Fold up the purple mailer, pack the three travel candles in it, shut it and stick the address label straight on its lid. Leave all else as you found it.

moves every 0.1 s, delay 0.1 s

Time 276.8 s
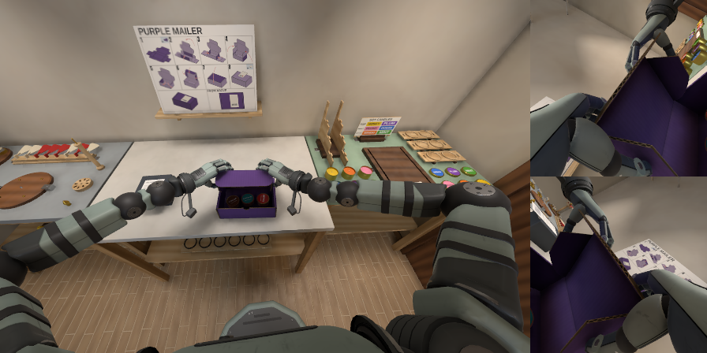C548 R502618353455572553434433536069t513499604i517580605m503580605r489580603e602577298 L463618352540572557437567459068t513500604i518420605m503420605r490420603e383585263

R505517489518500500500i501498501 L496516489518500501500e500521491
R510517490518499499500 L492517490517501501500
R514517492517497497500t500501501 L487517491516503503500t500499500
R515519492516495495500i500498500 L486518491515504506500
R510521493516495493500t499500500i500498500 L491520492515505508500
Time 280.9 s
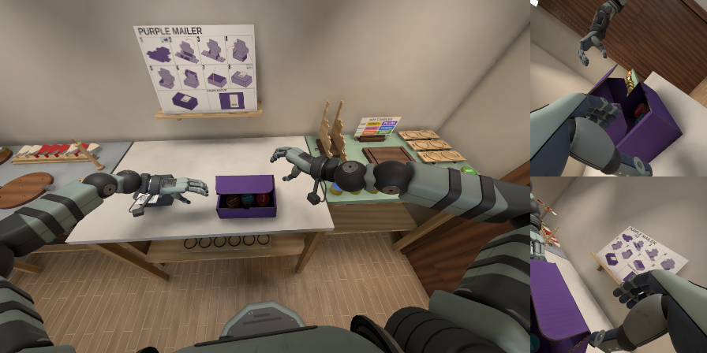C548 R509594342449581528448445565053t513506605i517572605m503571605r489572603e610559287 L440629339545589508412546489068t512501605i517420605m503420605r490420603e387574271

R470510501 L518519506
R470510501 L510516503
R469509500 L503514500
R474507500 L501511498
R485504499
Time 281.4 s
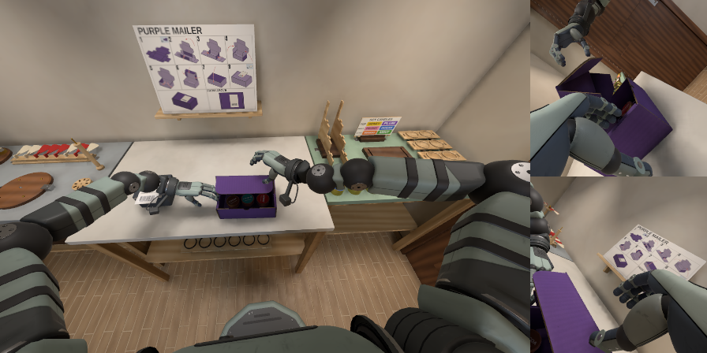C548 R493599343449582527447446565053t513506605i518572605m503572605r489572603e597556299 L446639341544590504410544492068t512501605i517420605m503420605r490420603e392578276

hold
hold
L501501499m501502500
Li501501500
hold
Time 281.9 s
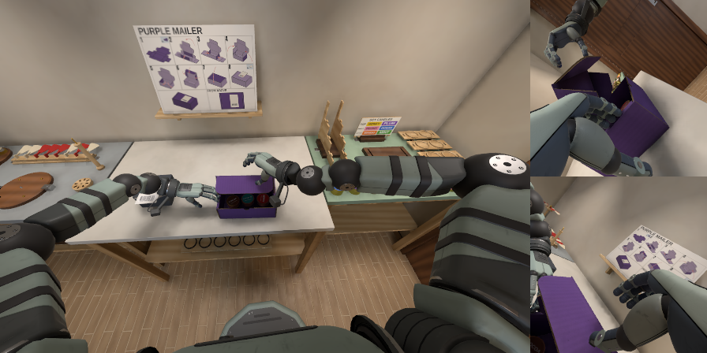C548 R491600343449582527447446565053t513506605i518572605m503572605r489572603e596556300 L446639341544590505411544492069t512501605i517420605m503419605r490420603e391578276

R501499501
Lm500502501
hold
R501500499 Lm500503501
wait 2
R500507502e500510503 L501504499
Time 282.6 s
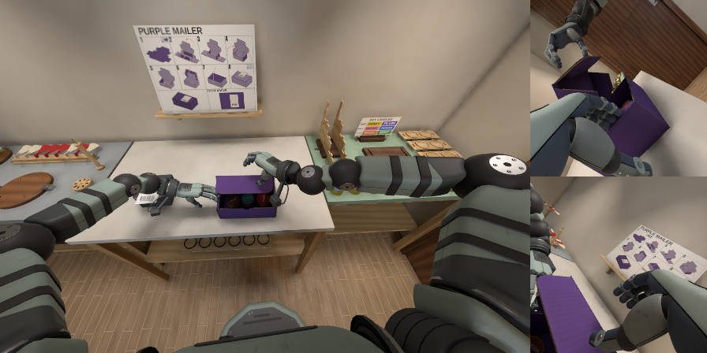C548 R491600343449582527447446565053t513506605i518572605m503572605r489572603e596556300 L446639341544590505411545492069t512501605i518421605m503420605r490420603e391578276

R500516504e499516505 L501507499
R500521503501500501500e499517505 L501507499499500501500
R500520499503500501500e499516504 Li499500500m500504500
R501520496503500500500e500517503 Lm500505500
R501520496503500500500 Lm500506501
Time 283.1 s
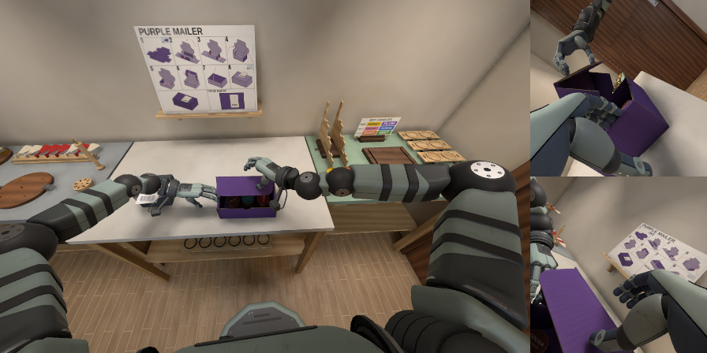C548 R491608344449581529448444564053t513506605i518572605m503572605r489572603e596565302 L446640342545589505411545493070t512501605i518420605m504418604r490420603e392579277

R501519499501500500500t499500499
R500519502497500500500
R500518504492500500500 Lm500507501
R500518506489500500500 Li500501500
R500516508486500500500t498501500
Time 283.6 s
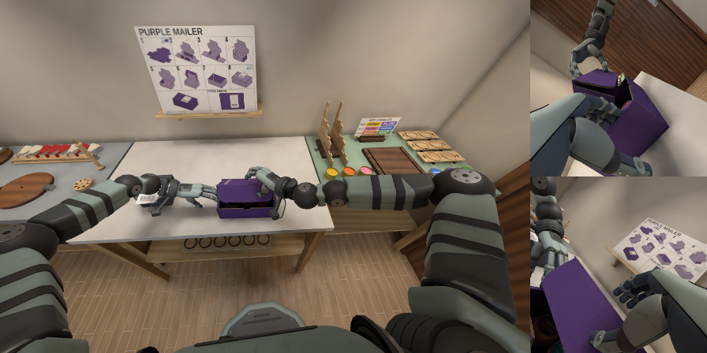C548 R491617344449582526447446566054t514506604i518572605m503572605r489572603e595569304 L446640342545589505411546493070t512501605i517420605m503418605r490420603e392579277

R500515510484500500500t497502500 Lm500508502
R500515506486500499500 Li500501501
R501516500491500499500t496503501
R501517494497500500500 Lm500509501
R501516490502500501500t496503500 Li500502500
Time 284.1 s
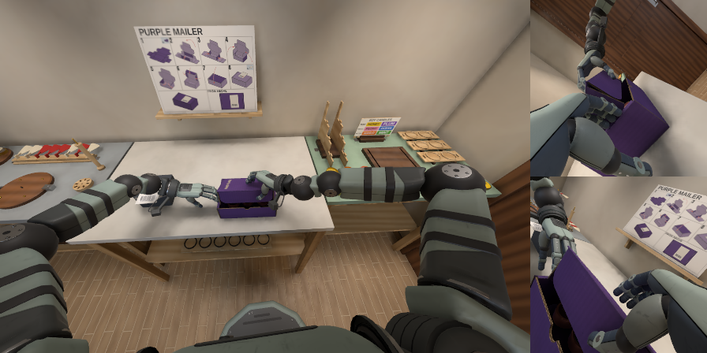C548 R491625346450586506447464576055t514505604i518572605m503572605r489572603e592567306 L446640342545589505411546493070t512501605i518420606m503419605r490420603e392579277

R502511491503500500500t497502500
R501506495t500506500i500497500m500496500r500496500
Rt501508500i500495500m500494500r500499500 Lm500509501
hold
Rt500506500i500496500m500495500 Lm500510501
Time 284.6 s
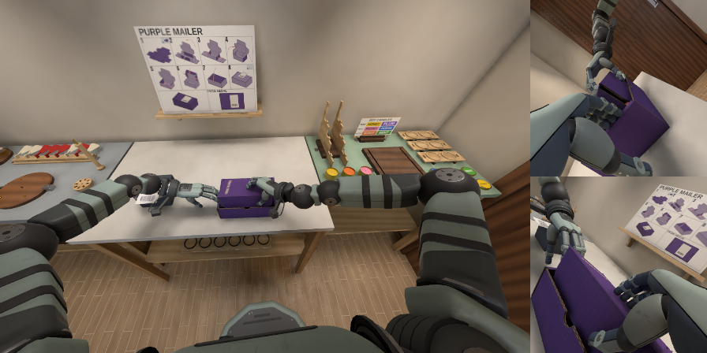C548 R491630343450586509447461576056t514506605i518572605m503575605r489573603e592571305 L446639342546589505411546493069t512501605i518421606m503419605r490420603e392579277

R499501498497500495500t499502500i500499500m500498500 L501503498
R498501498494501489500t499499500i500501500m500501500 L501498498499499502500m500510500
R498500498492501485500r500501500e479477509 L501493498499498502500i500500499
R498500498491502484500t499499500i500502500m500501500 L499489497i500499500
R499500498491502484500 L489483492m500499500
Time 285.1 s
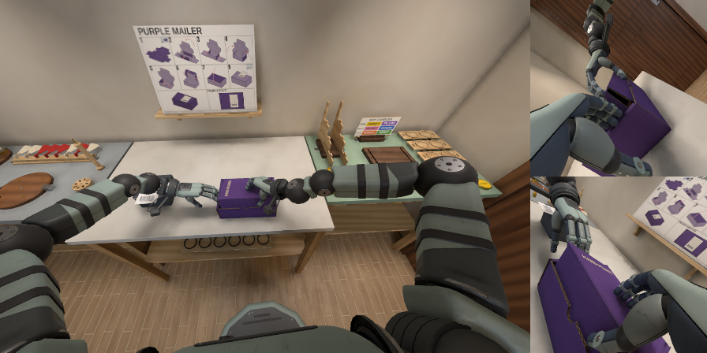C548 R491630342466594501443479580059t513504605i518573605m503577605r489574603e585562308 L447637341544590505411545491064t512501605i518421605m503429606r490420603e390577275

R499500498492502485500 L475478485m500493500
R500503497493502488500 L466476480m500492500
R500507496495501492500 L466477479e485488479
R501511496 L477484486e493493487
R501512497m500497501 L492493494e498498497
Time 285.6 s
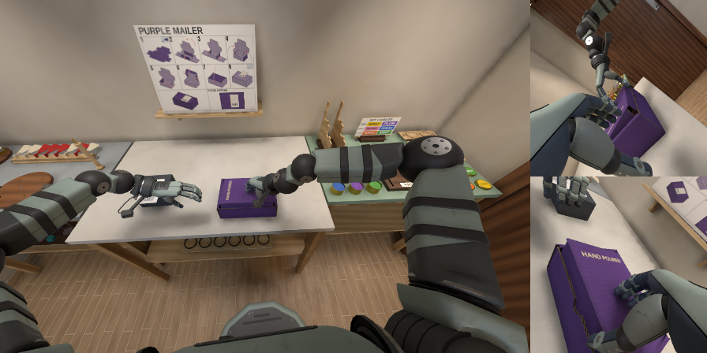C548 R491632341483598493443496582061t513503605i518574605m503579605r489574603e576555311 L433627333544590505411545491068t512501605i518420606m503421606r490420603e384571265

R502512498
R501510498m500496501
R501507498m499496500
R501503497m499496500
R501497497
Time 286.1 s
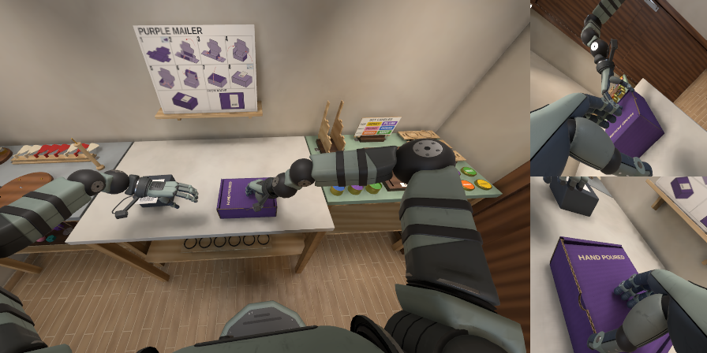C548 R491635341483598493443496582060t513503605i518574605m503578605r489574603e575557311 L432626332544590505411544491068t512501605i518420606m503420606r490420603e384571265

R502489498
R501481499i500501500r500501500
R501478499500500500500m501500500r500502500
R500484499m501501500
hold
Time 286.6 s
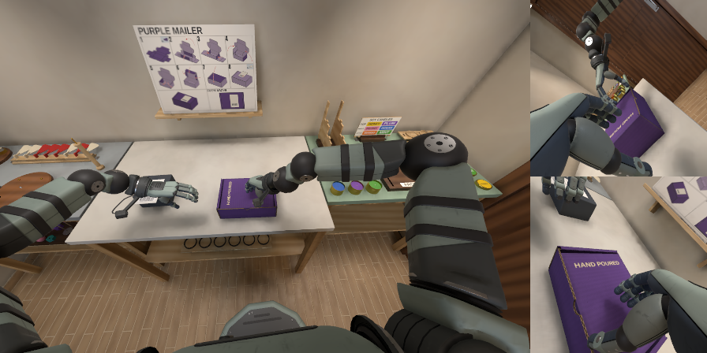C548 R491628340483598492443497582059t513503605i518575605m503574605r489575603e575553310 L432626332544590505411544491068t512501605i518420606m503420606r490420603e384571264

hold
R501499499
hold
hold
hold
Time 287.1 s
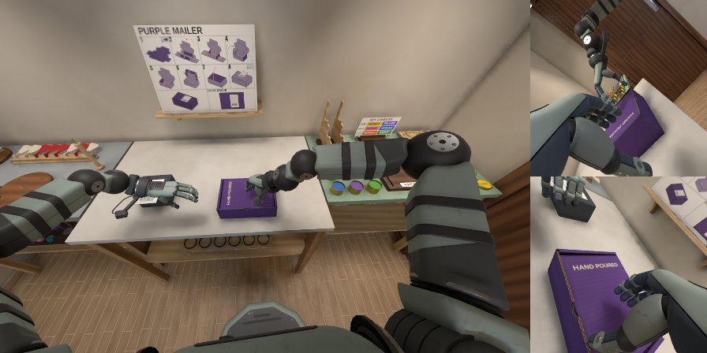C548 R491627340483598492443497582059t513503605i518575605m503575605r489576603e575552309 L432626332544590505411544491068t512501605i518420606m503420606r490420603e384571264

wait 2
R501498499 L501498499
R501493499e501498501 L501493499e501494502
R501486499e501490501 L501485499e501486502
R501478499e500481500 L501477499e501480502
R501474498e500477499 L501474498e501479501
R501477498e500480500 L501477498e501480502
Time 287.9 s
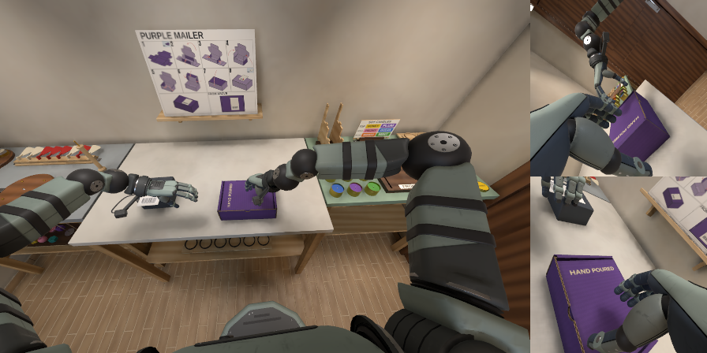C548 R491626340483598492443497582059t513503605i518575605m503575605r489576603e576550309 L432625332544590505411544491068t512501605i518420606m503420606r490420603e383569264

R501479499e500481501 L501479499e501480503
R501479500e499480501 L501478500e502479503
R501479500e499480501 L501479500e502479503
R501478499e499479501 L501478499e501479502
R501478499e499480501 L501478498e501479502
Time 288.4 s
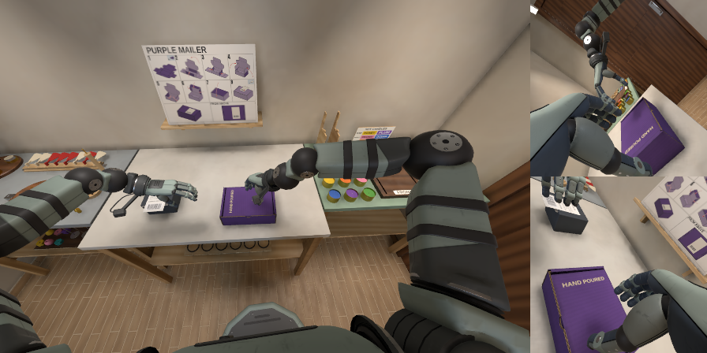C548 R491626340483598492443497582059t513503605i518575605m503575605r489576603e576550309 L432625332544590505411544491068t512501605i518420606m503420606r490420603e384569264

R501480498e499481501 L501480498e501480502
R501486499e499485502 L502486499e502483504
hold
hold
hold
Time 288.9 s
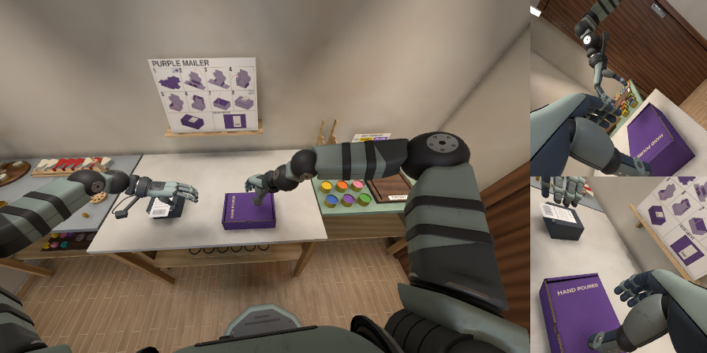C548 R491628340483598492443497582059t513503605i518575605m503575605r489576603e575553309 L432627332544590505411544491068t512501605i518420606m503420606r490420603e384571265

hold
hold
L501498498
Lt500501500i499498500m500506499r500501500
Lt501504500i498495500m500524491r500516497
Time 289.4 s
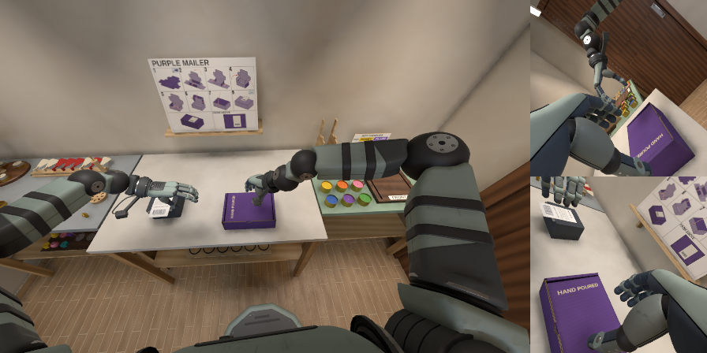C548 R491627340483598492443497582059t513503605i518575605m503575605r489576603e576553309 L432626332544590505411544491068t512501605i518420606m503420606r490420603e384571264

Lt500507499i496493499m501539473r501539482
Lt500507498i496493498m502533462r502542461
Lm501517472r502526458
Lt500503499i499498499m501505486
Lm500502494
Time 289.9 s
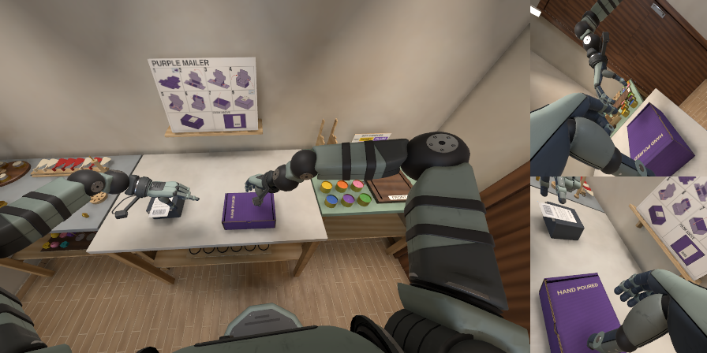C548 R491627340483598492443497582059t513503605i518575605m503575605r489576603e576553309 L432626332544590505411544491059t513509604i513411604m505462570r491466567e384571264

Lm500500495r500500497
hold
hold
hold
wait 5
R506503502501496499500t499502500i500497500m500497500r500498500 L491504496502493497500t500492502i500504501
